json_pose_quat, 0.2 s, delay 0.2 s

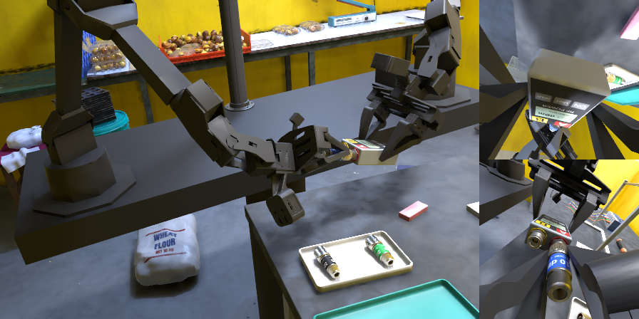R 385 -54 929, 1 95 -32, 77 20 61, 20. L 368 26 912, 2 -74 -67, 100 3 0, 54. Camera 900 -416 1245, -84 30 -45, 38 92 -10
{"right": {"position": [0.385, -0.054, 0.929], "rotation": [0.246, -0.347, -0.734, -0.530], "gripper": 0.020}, "left": {"position": [0.368, 0.026, 0.912], "rotation": [0.289, 0.639, 0.655, -0.281], "gripper": 0.054}}

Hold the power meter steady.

{"right": {"position": [0.381, -0.055, 0.928], "rotation": [0.438, -0.612, -0.535, -0.383], "gripper": 0.015}, "left": {"position": [0.366, 0.025, 0.912], "rotation": [0.290, 0.643, 0.651, -0.281], "gripper": 0.044}}
